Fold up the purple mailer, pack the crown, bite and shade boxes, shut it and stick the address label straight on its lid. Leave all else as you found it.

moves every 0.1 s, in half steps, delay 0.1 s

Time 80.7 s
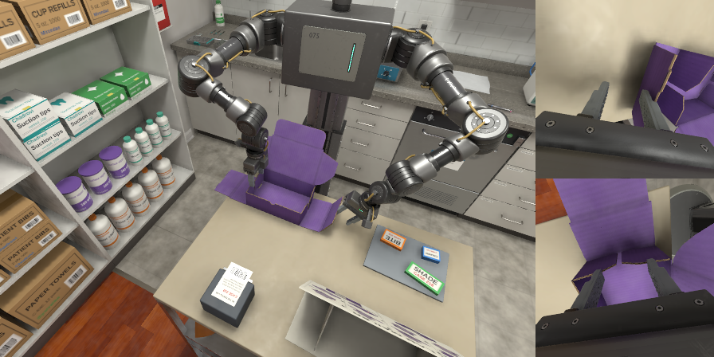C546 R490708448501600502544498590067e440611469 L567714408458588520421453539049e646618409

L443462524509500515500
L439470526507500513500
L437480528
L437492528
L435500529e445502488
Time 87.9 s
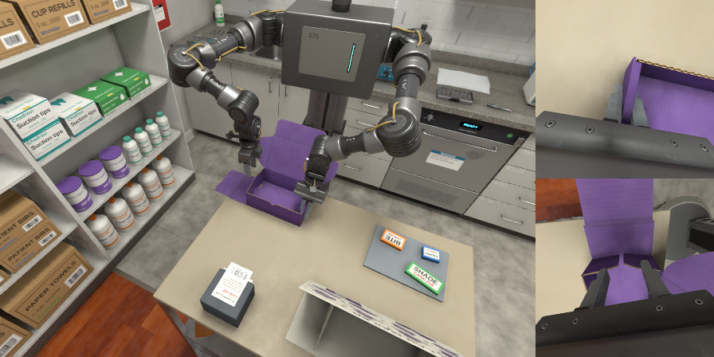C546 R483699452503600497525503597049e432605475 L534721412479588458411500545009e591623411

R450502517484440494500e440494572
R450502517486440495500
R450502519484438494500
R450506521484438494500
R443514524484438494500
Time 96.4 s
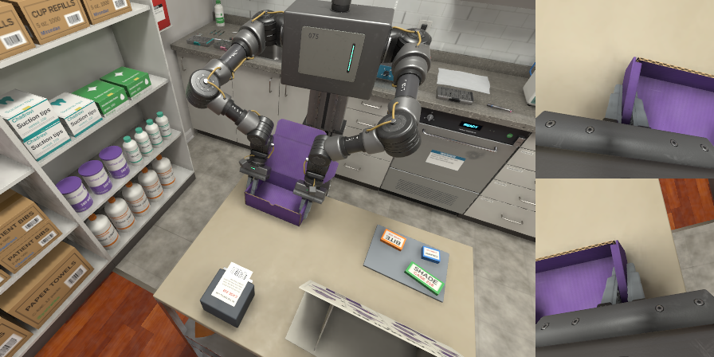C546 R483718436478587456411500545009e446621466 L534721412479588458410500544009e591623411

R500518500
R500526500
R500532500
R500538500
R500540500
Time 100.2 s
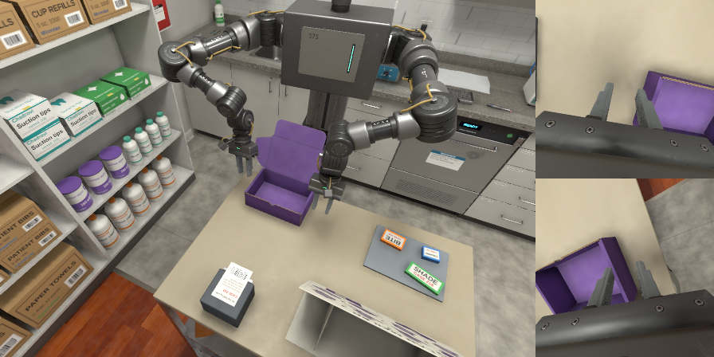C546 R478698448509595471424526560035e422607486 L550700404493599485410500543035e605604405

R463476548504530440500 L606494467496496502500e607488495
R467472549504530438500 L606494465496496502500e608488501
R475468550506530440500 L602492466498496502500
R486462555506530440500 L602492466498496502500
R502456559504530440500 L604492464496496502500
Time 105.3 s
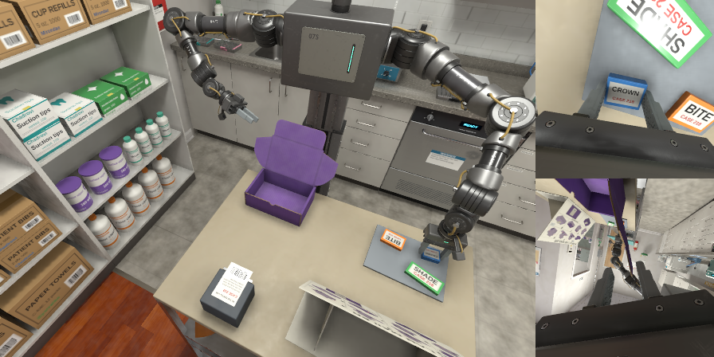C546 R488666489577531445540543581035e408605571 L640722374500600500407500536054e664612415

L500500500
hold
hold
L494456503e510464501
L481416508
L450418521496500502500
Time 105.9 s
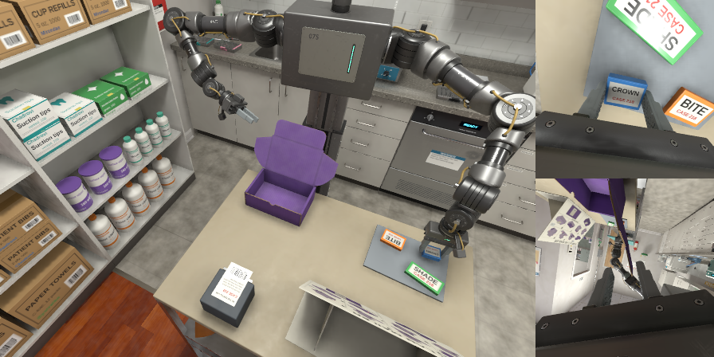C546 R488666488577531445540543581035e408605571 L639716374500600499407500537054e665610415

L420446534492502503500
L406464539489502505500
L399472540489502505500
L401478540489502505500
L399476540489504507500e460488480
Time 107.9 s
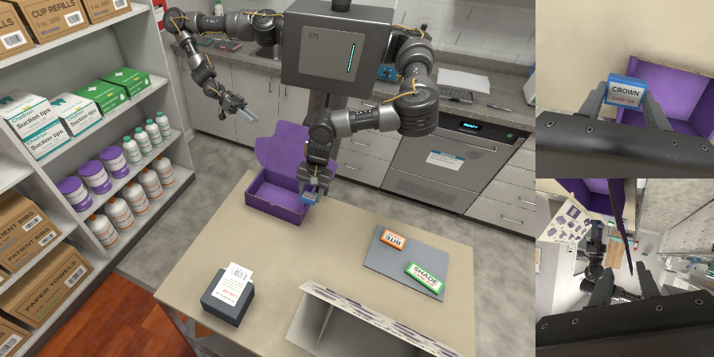C546 R488667488577531445540543581035e408605570 L535696415495599489410500544054e594602407

L410526537508502497500
L441558530510502497500
L476586522511500495500e459558530
L499592512508500497500e478558522
L503580506
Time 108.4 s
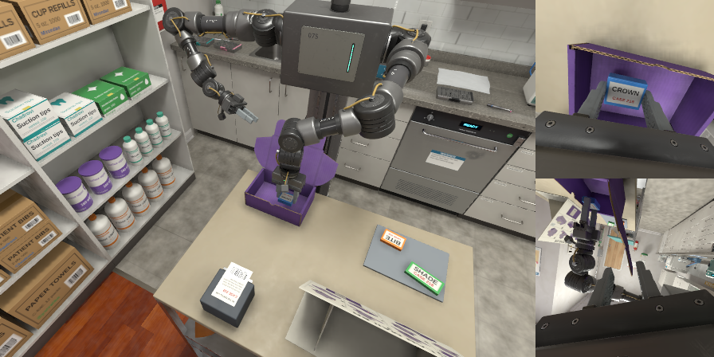C546 R487667489577531445540543581035e408605570 L519711424500600499411500545054e573611417

L504562502502500500500
L502544500
L502522500
L500506500
hold
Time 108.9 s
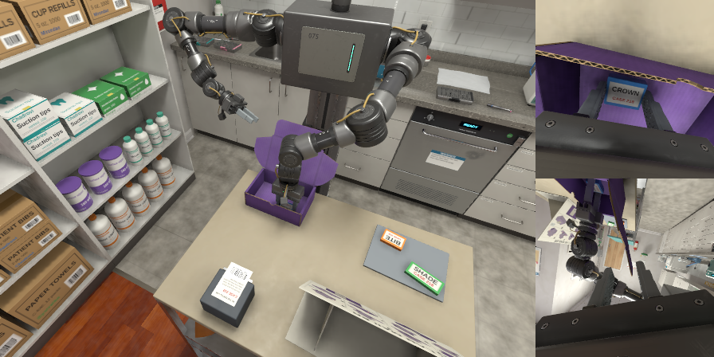C546 R487667489577531445540543581035e408605570 L519723424500600500411500545054e571621421

hold
L502500500500500500510
hold
hold
hold
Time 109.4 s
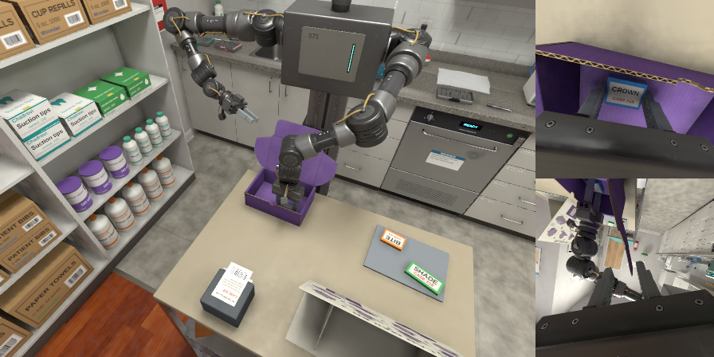C546 R488667489577531445540543581035e408605570 L519723424500600500411500545061e571622421

L500492498
L499456494
L495418487
L496400478
L503406470498502500500
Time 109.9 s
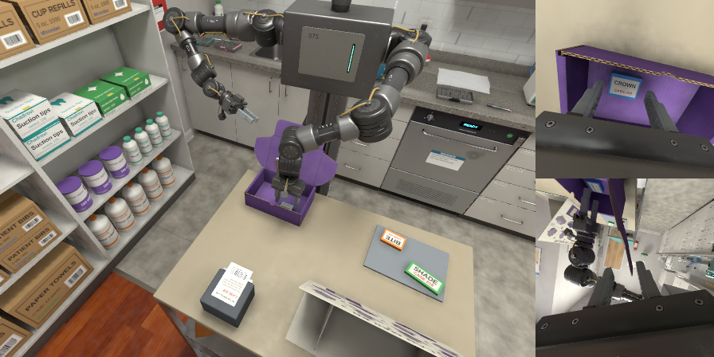C546 R488667488577531445540543581035e408605570 L519711422500600500411500545064e572615418

L536432463496504502500
L572462461494504503500
L592484461493504505500
L600490462491506505500
L602496466491506505500e604482468
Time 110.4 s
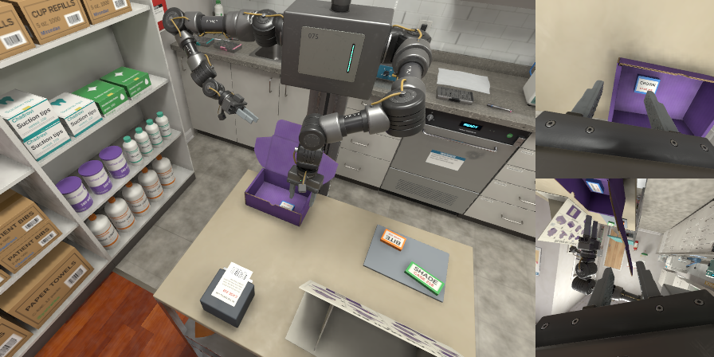C546 R488667489577531445540543581035e408605570 L534698412496600494412500548064e587604409

L598496468491506505500
L598494466491506505500
L598494466491506505500
L602496466491506505500
L602496466491506505500
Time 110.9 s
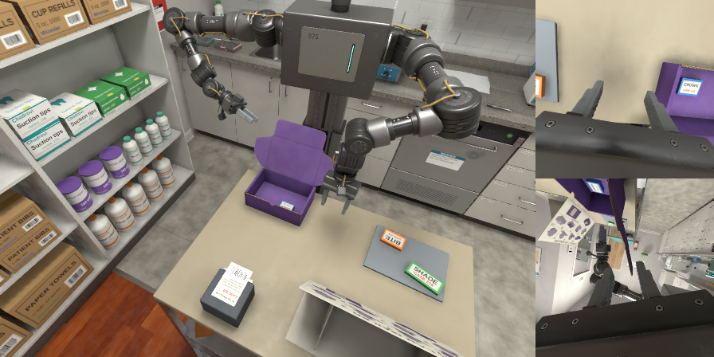C546 R487667489577531445540543581035e408605570 L560697403491599486415499553064e617600403

L598498466494506503500
L598502466496506502500e605492515
L596514466500504500500
L594524467504502496500
L594538467511502491500
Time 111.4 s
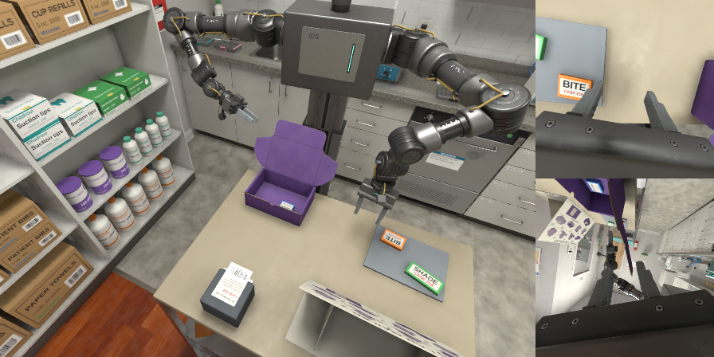C546 R488667489577531445540543581035e408605570 L587698394488598483418500557064e646599407

L590548469517502488500
L586554469522500486500
L581552472520500484500
L548530483511500489500
L517512496504500496500
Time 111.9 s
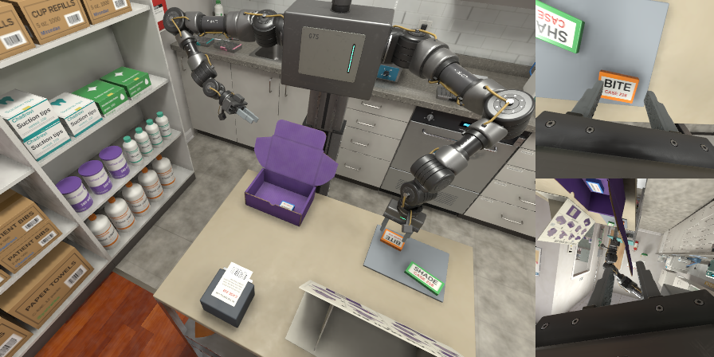C546 R488667488577531445540543581035e408605570 L610711386500600499418500558064e654605409

hold
hold
L500498500
hold
L500508498500500500525
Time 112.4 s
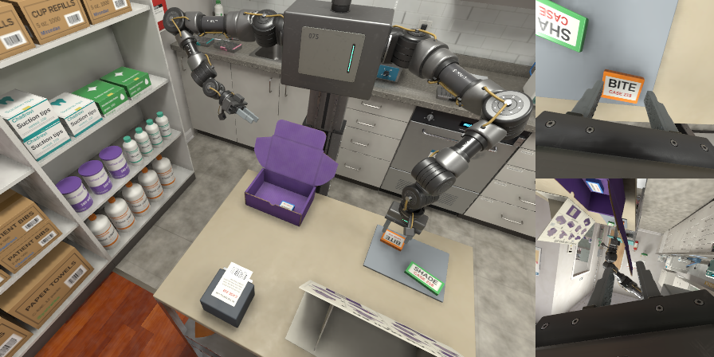C546 R488667489577531445540543581035e408605570 L610712386500600500418500558064e653606409

L502522500500498500500e490506497
L502532500e492514499
L502534500e492520499
L500534502
L500532500
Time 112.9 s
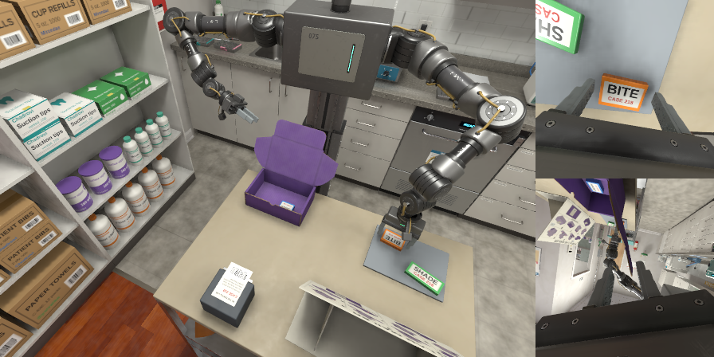C546 R488667489577531445540543581035e408605570 L611718386500600500418500557089e652609409

L500526500
hold
hold
hold
L500500500500500500477
hold
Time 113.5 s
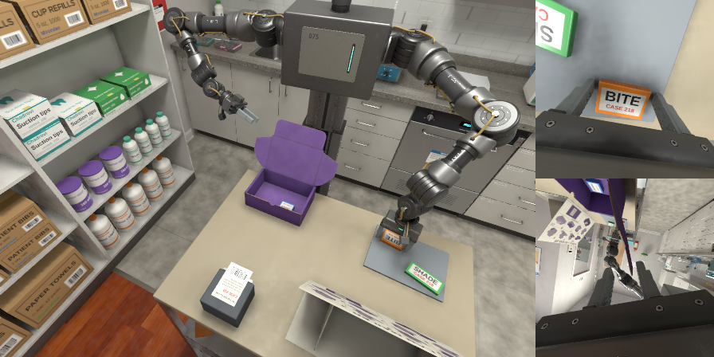C546 R488667489577531445540543581035e408605570 L611723386500600500418500557089e650612409

hold
hold
hold
hold
L494456499498500500490
L480416496
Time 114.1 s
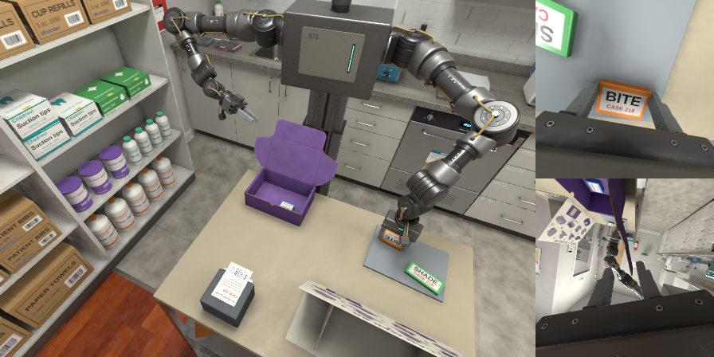C546 R488667488577531445540543581035e408605570 L611722386500600500418500557074e650612409

L447422485498500502500
L416452475496498504500
L397470467493498505500
L393480467491500505500
L395482467491500505500
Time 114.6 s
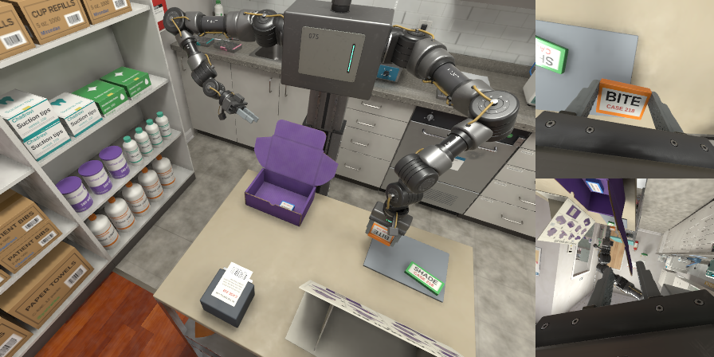C546 R488667489577531445540543581035e408605570 L592706380497600496417500556074e642604406

L395480469491500505500e415494489
L396478471491498505500e414494493
L397478469491498505500e414496497
L397480469491500505500e413500501
L395480469491500505500e411502507
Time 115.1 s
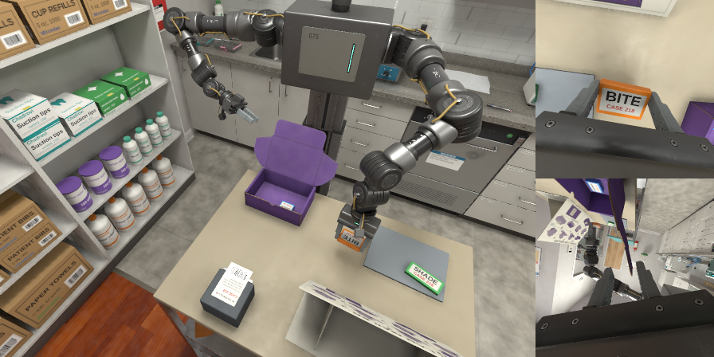C546 R488667489577531445540543581035e408605570 L563701371492599488417500556074e619603403

L394480473491498505500e406500512
L393480481491498505500
L397482504493500505500
L404484530496500504500
L427490561500498500500
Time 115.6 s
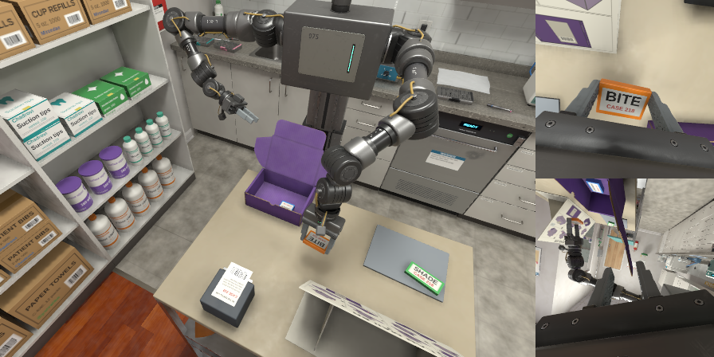C546 R488667488577531445540543581035e408605570 L535696368488598482417500555074e594604407

L451496587502498498500
L473500602504500496500
L487502611508500497500
L495506610509498495500
L499506610509498495500e487500505
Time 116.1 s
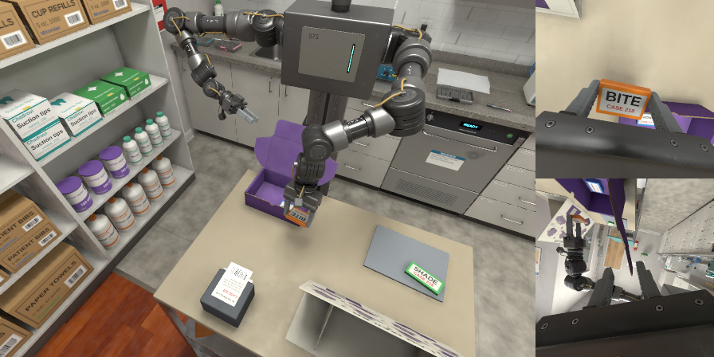C546 R488667489577531445540543581035e408605570 L525696393490598485416500554074e587603410

L498506614509500495500
L499506610509500495500
L499516610511500493500
L500530600511500493500e464522518
L503560571511500493500e470538519
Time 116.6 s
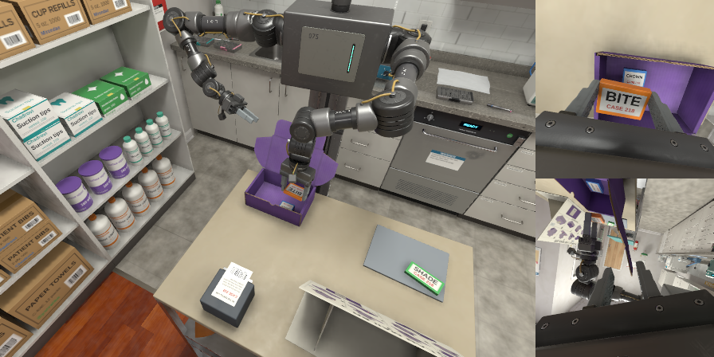C546 R488667489577531445540543581035e408605570 L524699423495600493415500553074e582606412

L506588541511498493500e480556518
L506592519509498495500
L505578507504500498500
L504558502
L502544502
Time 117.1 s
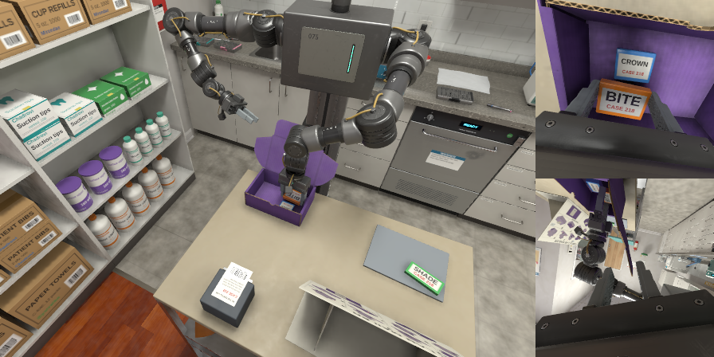C546 R487667488577531445540543581035e408605570 L525720431500600500415500553074e576619417

L502530500502500500500
hold
hold
hold
L500500500500500500500
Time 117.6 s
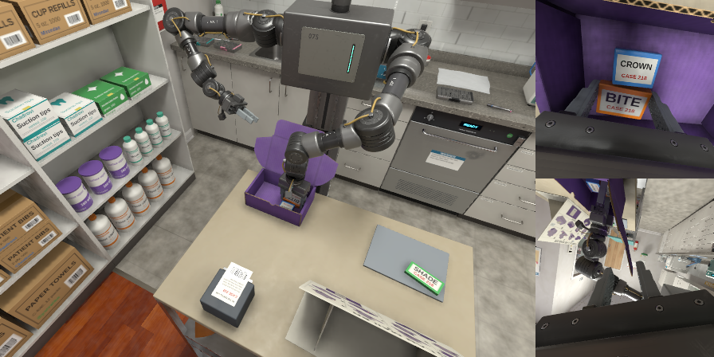C546 R488667488577531445540543581035e408605570 L525724431500600502415499553074e576623418

hold
hold
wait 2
L500500500500500500500
hold
hold
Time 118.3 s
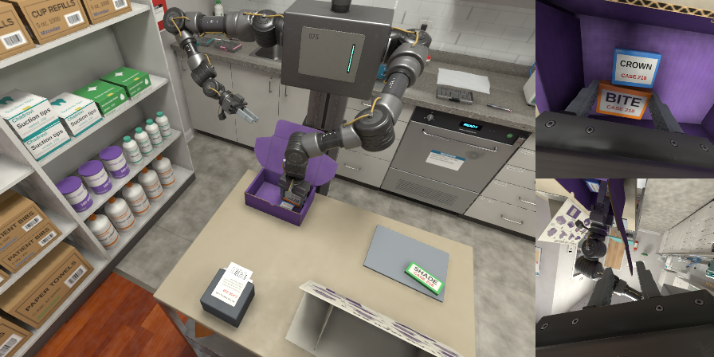C546 R488667489577531445540543581035e408605570 L525724432500600502415499553074e576623418

hold
L500500500500500500510
L500500500500500500508
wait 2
L500492498498500500500
L499456492494500499500
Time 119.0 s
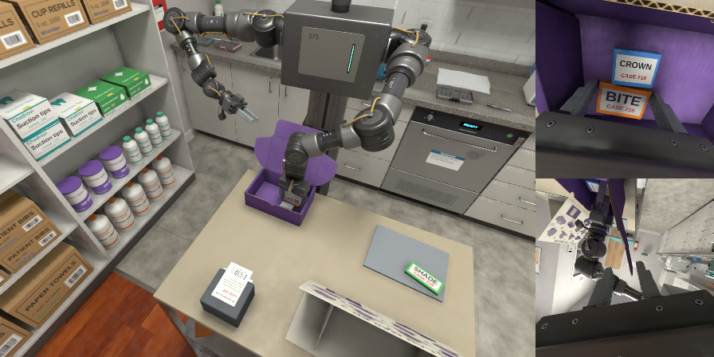C546 R488667489577531445540543581035e408605570 L525724432500600503415499553082e576623418

L495416485
L495398473498496500500
L502406462500490500500
L531434449496478500500
L567464436492464499500e564456468
